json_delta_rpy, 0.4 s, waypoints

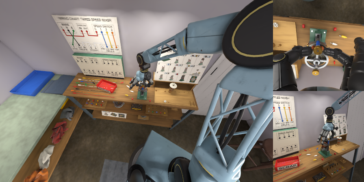R 464 459 187, -1 0 -100, -46 89 0, 28, tips 0 -28 158, 30 105 171, 0 23 160, -30 109 170. Camera 14 242 805, 50 31 -81, 53 -85 0

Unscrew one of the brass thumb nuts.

{"arm": {"position": {"x": 0.4, "y": -1.3, "z": -0.3}, "rotation": {"roll": -0.3, "pitch": -0.2, "yaw": -43.0}, "grip": 0.20, "thumb": {"thumb_x": 0.0, "thumb_y": -0.1, "thumb_z": 0.0}, "index": {"index_x": 0.0, "index_y": 16.7, "index_z": -12.1}, "middle": {"middle_x": 0.0, "middle_y": 1.9, "middle_z": 0.0}, "ring": {"ring_x": 0.0, "ring_y": 13.2, "ring_z": -10.2}}}
